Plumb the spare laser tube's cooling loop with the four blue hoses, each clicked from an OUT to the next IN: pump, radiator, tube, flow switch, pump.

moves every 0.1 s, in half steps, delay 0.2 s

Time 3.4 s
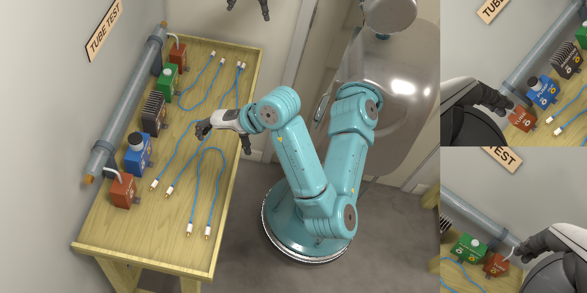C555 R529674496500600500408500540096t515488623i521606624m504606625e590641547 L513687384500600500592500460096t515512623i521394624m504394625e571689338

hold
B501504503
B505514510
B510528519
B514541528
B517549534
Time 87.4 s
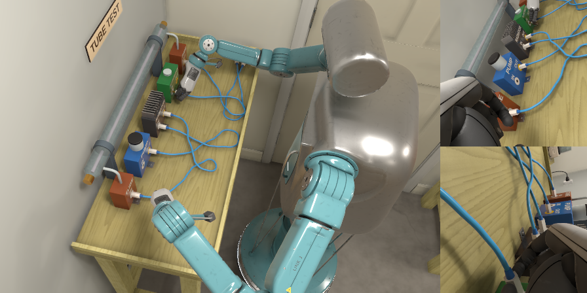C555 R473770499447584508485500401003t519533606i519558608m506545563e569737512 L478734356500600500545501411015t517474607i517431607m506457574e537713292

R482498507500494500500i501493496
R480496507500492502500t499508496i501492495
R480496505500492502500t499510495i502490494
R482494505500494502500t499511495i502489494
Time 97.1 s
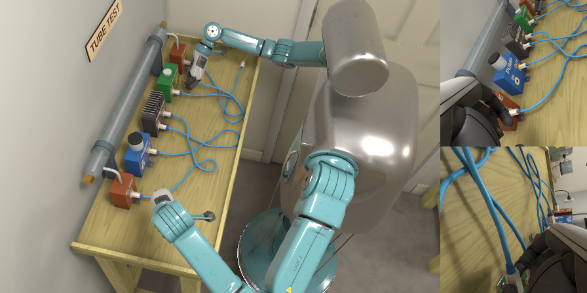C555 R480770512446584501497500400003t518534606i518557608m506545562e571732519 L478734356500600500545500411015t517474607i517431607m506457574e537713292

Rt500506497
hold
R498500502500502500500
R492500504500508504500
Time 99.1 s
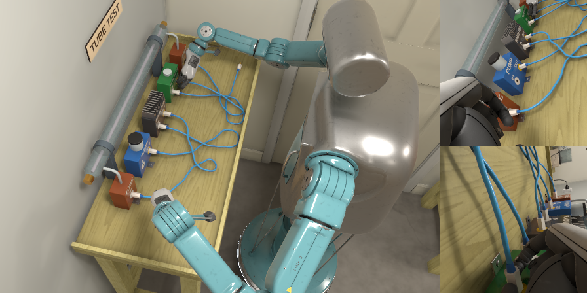C555 R472770514443582505492500400002t519534606i523557608m506545562e565730516 L478734356500600501545501411015t517474607i517431607m506457574e537713292

R502500500t500498501i498501500
Rt499497501i499502499
R502500500t500497501i499502499
R506500500500502500500t499494499i498507499m500499502
R518502497500508500500t499495499m500498507
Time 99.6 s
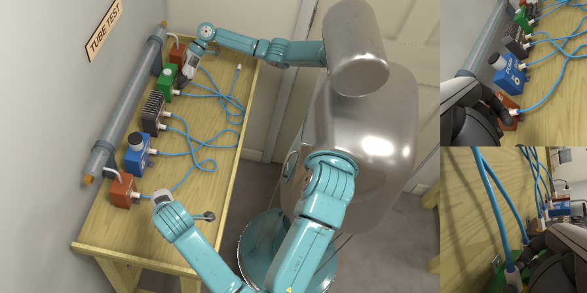C555 R472770514443582504492500400006t518532606i519560609m506545562e565730516 L478734356500600501545501411015t517474607i517431607m506457574e537713292

R528500495500514502500t499498500i499504500m500498508
R532498493500516502500m500499507
R530498493500514502500m500500505
R518500495500508502500m500501504
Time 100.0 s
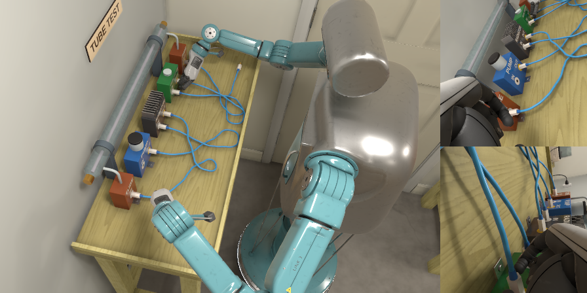C555 R475770514443582508486500401013t517527606i517566608m506543568e571733517 L478734356500600501545501411015t517474607i517431607m506457574e537713292

hold
hold
hold
hold
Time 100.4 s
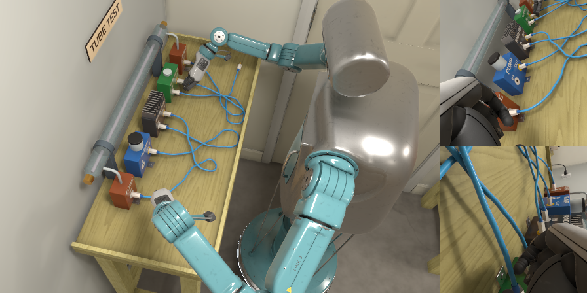C555 R479770513443581512480500402013t517527607i517566608m506544574e578736518 L478734356500600501545501411015t517474607i517431607m506457574e537713292

Rt500503500i500496500
R502498502500500498500t501505500i501495500
R500498502i501495500
Rt500503500i501495500
R498500500t500502500i501495500
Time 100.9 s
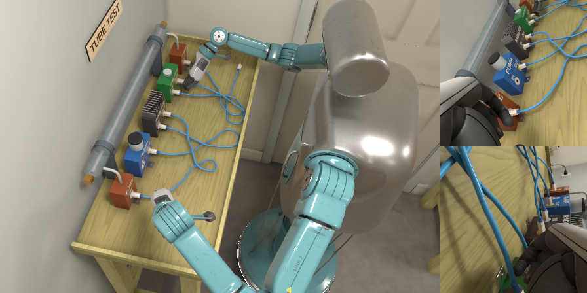C555 R480770513443582512480500402008t518530607i518563608m506544574e577736518 L478734356500600501545501411015t517474607i517431607m506457574e537713292

R496500500i501495500
R496500500t500502500i500495500
R494502500t500503500i500495500
R492502500t500504500i499500500
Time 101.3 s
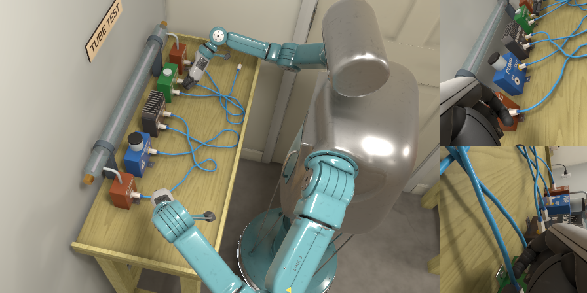C555 R479770513443582512480500402002t518533607i519557608m506544574e577736518 L478734356500600501545501411015t517474607i517431607m506457574e537713292

R490500500
R490498502t500502498i501496498
R488498502t501507495i502490495m500500498
R484496504t501512492i503485491m500500497
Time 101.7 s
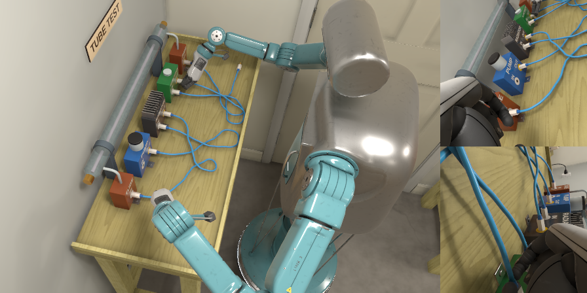C555 R478770513443582512480500402000t518536607i518557608m506544574e575735518 L478734356500600501545501411015t517474607i517431607m506457574e537713292

R482494505t501514492i503485491m500500497
R480492509m500500497
R476492509m500500497
Rm500500497
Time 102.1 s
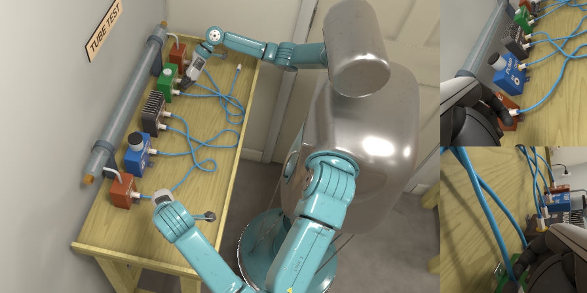C555 R477770513444582511480500402000t519536606i519555607m507544571e573735517 L479734356500600501545501411015t517474607i517431607m506457574e537713292

Rm500500497
hold
Rm500500497
hold
R484492508m500500497
R490496506
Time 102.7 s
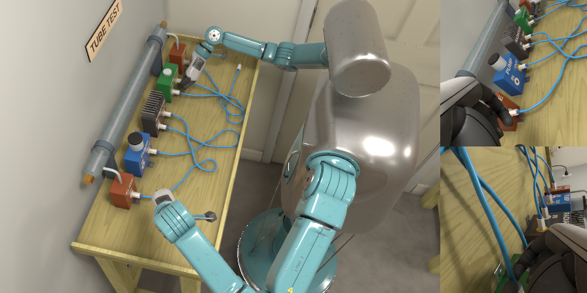C555 R477770513444582511481500402000t519536605i519555607m507544566e573734517 L479734356500600501545501411015t517474607i517431607m506457574e537713292

R494498504
R500500502m500501499
R502502500
R502502500
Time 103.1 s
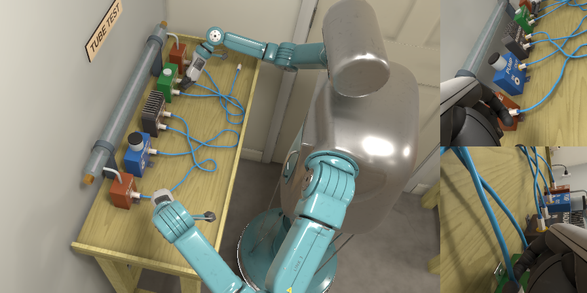C555 R477770513443582511480500402000t519536606i519554608m507544564e574735517 L478734356500600501545501411015t517474607i517431607m506457574e537713292

Rt501512494i503487492
Rt501508497i502490495m500500499
Rt501505497i502493496
Rt501506497i502492496
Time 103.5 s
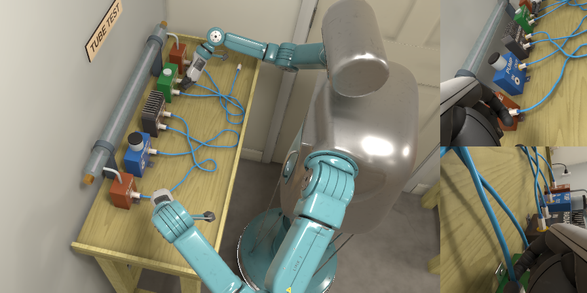C555 R477770513443582512480500402000t518536605i519554608m507545563e575735518 L478734356500600501545501411015t517474607i517431607m506457574e537713292

hold
Rt500508496i500491494
Rt501509496i500490494
R502502500t501510495i501489493m500500501
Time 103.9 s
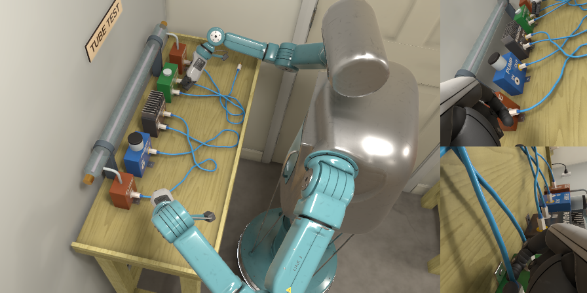C555 R477770513443582512480500402000t518536606i521553608m507545562e575735518 L478734356500600501545501411015t517474607i517431607m506457574e537713292

R502500500
hold
Rt502512494i503488492
Rt502513493i503486491
R502500500t502515492i503485490
hold
Ri503486490
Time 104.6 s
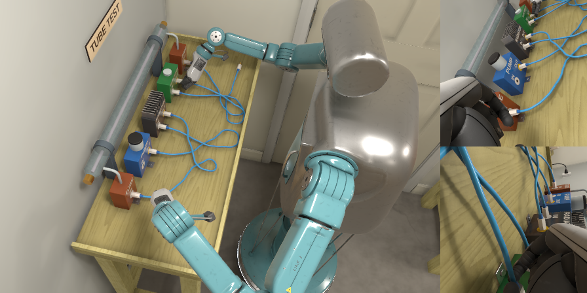C555 R477770513443582512480500402000t517536606i519553608m507545563e575736518 L478734356500600501545501411015t517474607i517431607m506457574e537713292

Rt502509496i502492494m500499502
Rt500498499i499505498m500500506
R500500500t500491501i497513500m500499510
Rt500490502i494514500
R500494498t500491502i496512500
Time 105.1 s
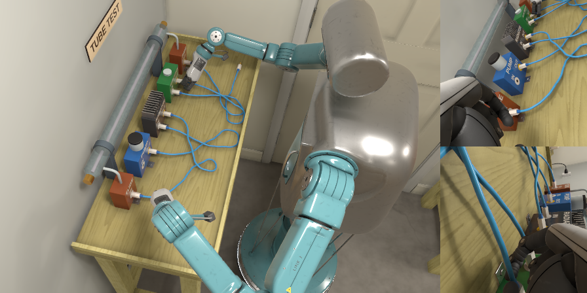C555 R477770513443582512480500402000t517536605i524553608m507544565e575735518 L478734356500600501545501411015t517474607i517431607m506457574e537713292

R502488500t500496500i498505500m500500502
R512476506500506500500
R526464513500516500500
R549458527500534500500
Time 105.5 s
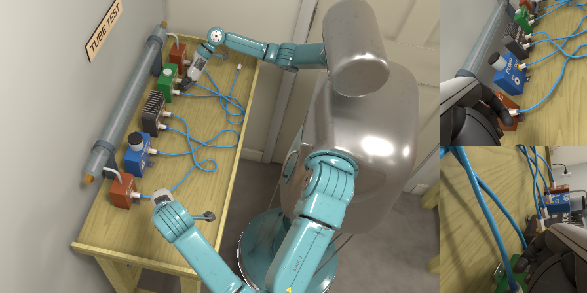C555 R477769513443582512480500402015t517526607i517568608m507544573e575735518 L478734356500600501545501411015t517474607i517431607m506457574e537713292

R567458540500550500500
R579470546500564500500e599516519
R581482548500574500500e594522501
R579492548500580500500e582526486
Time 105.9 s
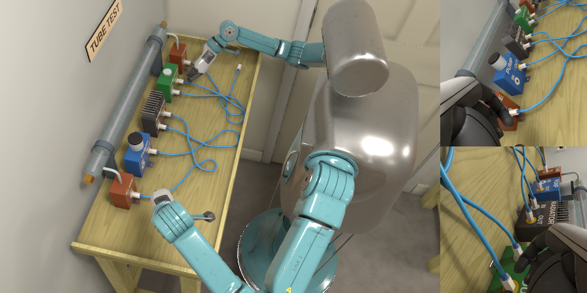C555 R487761519448582525458501409015t517526606i517569608m507544574e588736523 L478734356500600501545501411015t517474607i517431607m506457574e537713292

R577496548500582500500e565528472
R577500548500582500500e547534463
R577502548500582500500e531538455
R577506546500580500500
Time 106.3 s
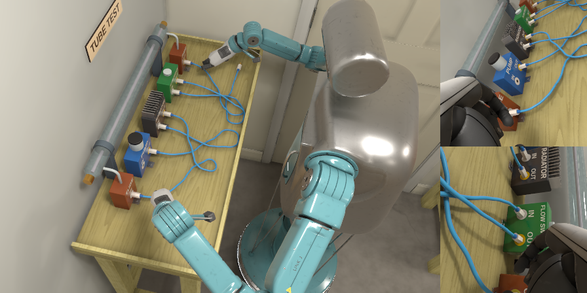C555 R503759529466581547420501440015t517526606i517569608m507544574e606742521 L478734356500600501545501411015t517474607i517431607m506457574e537713292

R573512544500576500500
R567524540500564498500
R557532532500550498500
R539532521500534498500
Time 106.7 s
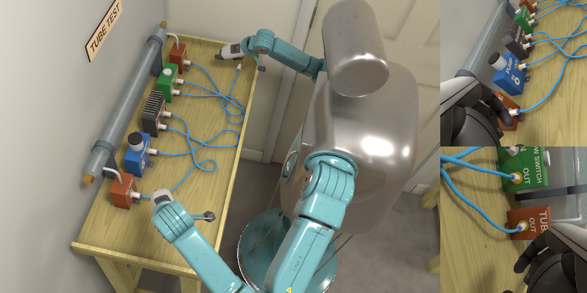C555 R523759541500581558400499501015t517526606i517569608m507544574e612749512 L478734356500600501545501411015t517474607i517431607m506457574e537713292

R522522513500520498500
R510512506
hold
hold
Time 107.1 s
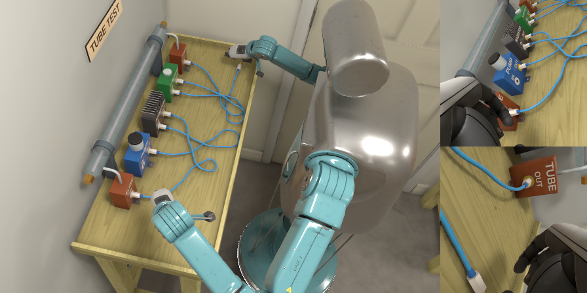C555 R533765546516582556404500528015t517526606i517569608m507544574e614752506 L478734356500600501545501411015t517474607i517431607m506457574e537713292

hold
hold
R498514500500498500500
R498528502500496500500
R500542502500492500500
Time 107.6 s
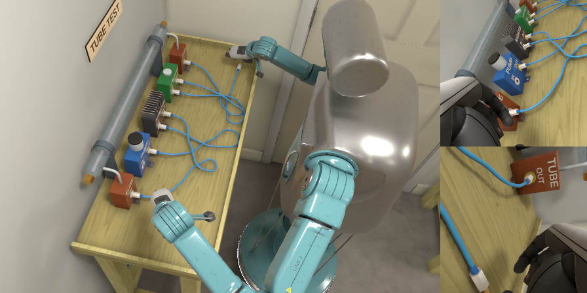C555 R533766546517581556404500529015t517526606i517569608m507544574e614752506 L478734356500600501545501411015t517474607i517431607m506457574e537713292

R500546502500492500500
R500538502500494500500
R498528500t500503500i500497500
R500518500t500505500i501495500
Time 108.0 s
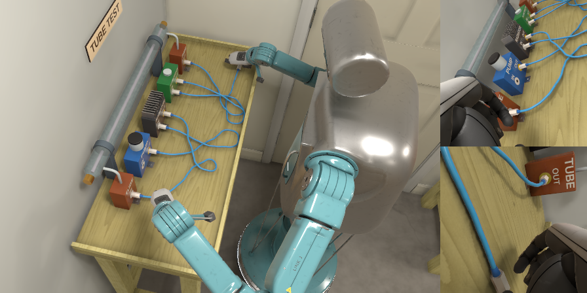C555 R533774547515581556403501524015t517526606i517569608m507544574e618752505 L478734356500600501545501411015t517474607i517431607m506457574e537713292

R500510500i501495500
R500506500i501495500
R500504500i500495500
R500504500t500501500i500495500
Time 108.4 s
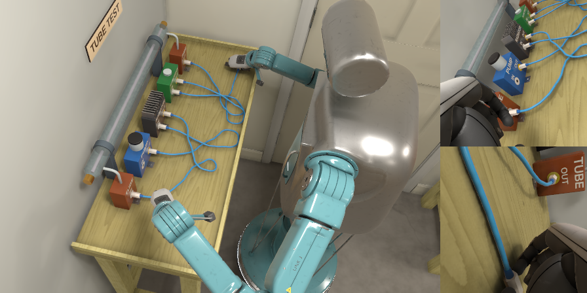C555 R533778547514581556403500524009t517530606i518564608m507544574e619753504 L478734356500600501545501411015t517474607i517431607m506457574e537713292

Rt500502500i500495500
Rt501500500i500499500
Rt501504497i501495497m500500499
R502502500t501510495i502490494m500500497
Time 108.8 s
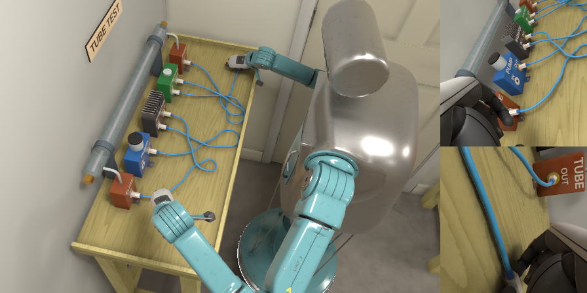C555 R532778547514581557403500524005t517531607i518560608m507544574e619753503 L478734356500600501545501411015t517474607i517431607m506457574e537713292

R502496500500498500500t501514493i503487492
R500486498500496500500t501511495i502489494m500500497
R496468492500486500500t501508497i501492497m500500497
R491454480500470500500t500505499i499495499m500500497
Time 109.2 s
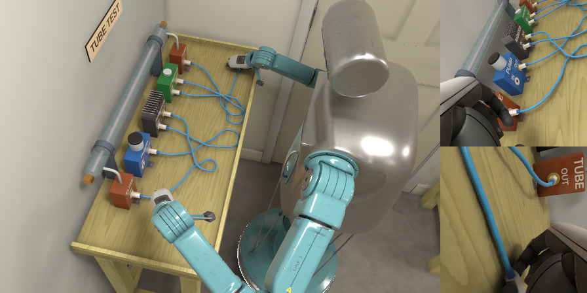C555 R533777547513581557403500523002t518534605i520558607m507544571e619753504 L478734356500600501545501411015t517474607i517431607m506457574e537714292

R485450456498450500500i501494498m500500497
R478450433498434500500t500506497m500500497
R471456413498424500500t500508496i501492496m500500497
R467460399496420500500t501509495i502490495m500500497
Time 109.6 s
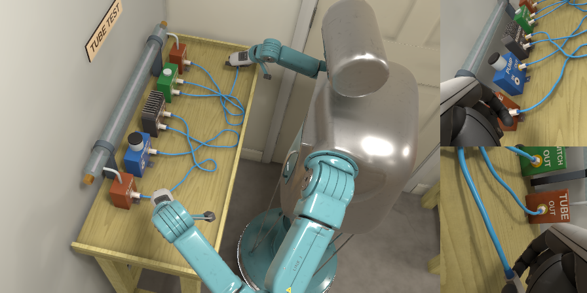C555 R530768540498582558400500495003t518533606i519558608m507544567e623748510 L478734356500600501545501411015t517474607i517431607m506457574e537713292

R467466391496422498500t501510494i502489494m500500497
R467468387496428498500t501512493i502488493m500501498e467464545
R465476383496436498500t501513493i502487492e449486528
R464484381496446500500m500501499e436506510
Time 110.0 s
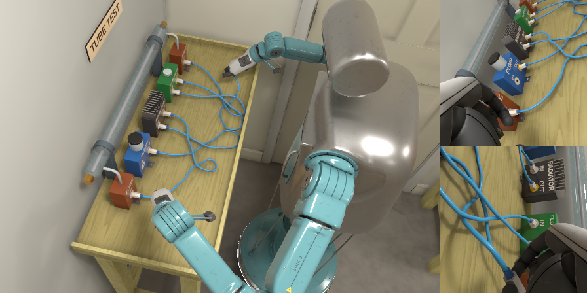C555 R522760518468582547418501443002t518534606i518558608m507544564e624737522 L478734356500600500545501411015t517474607i517431607m506457574e537713292

R466490379498454500500e428520492
R466492377498458498500e417528478
R464494377498460498500e411530469
R460496379498462498500e409530461
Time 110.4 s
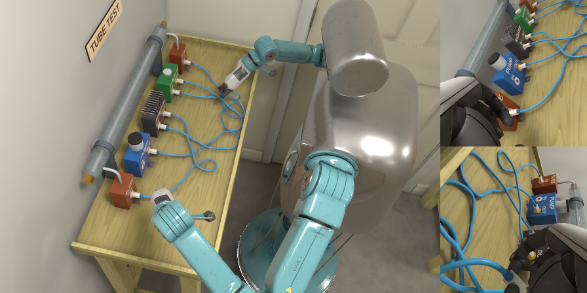C555 R514757492454583531446501416001t516535605i523557608m507545563e611738525 L478734356500600500545500411015t517474607i517431607m506457574e537714292

R453502383498470500500t505512494e406528449
R445508388498478500500e408526439
R437514392498482500500e410520431
R433516394498486500500e414512425
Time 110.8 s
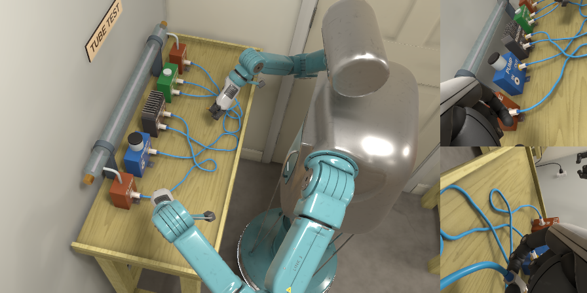C555 R504757466449584518468501405001t515535605i523557608m507545563e591744516 L478734356500600500545500411015t517474607i517431607m506457574e537713292

R431516394498488500500e420504422
R431516394498488500500e424496420
R431518396500488500500t506512494i498486491e424480436
R431520400500488500500e426470442
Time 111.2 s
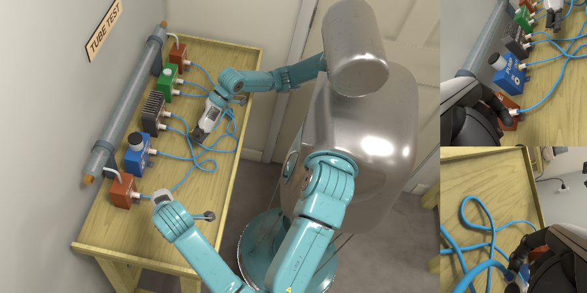C555 R490760443448584512479501402001t516535605i523557608m507545563e573747501 L478734356500600500545500411015t517474607i517431607m506457574e537713292

R431520416498492502500
R434524432498494502500i501487492
R438528448
R441528462498500500500e459464465
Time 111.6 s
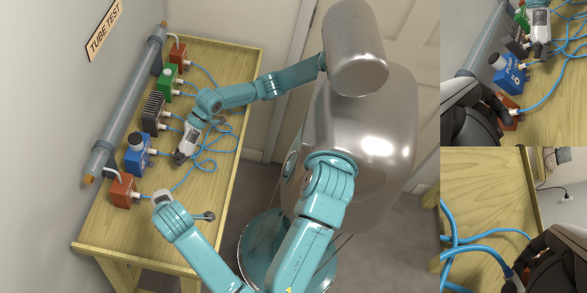C555 R475764422447584508487501401002t520534605i519558608m507545563e557741486 L478734356500600500545500411015t517474607i517431607m506457574e537713292

R447524478e461458483
R454520491e468462489
R470514499e480476493
R482506503e490486498
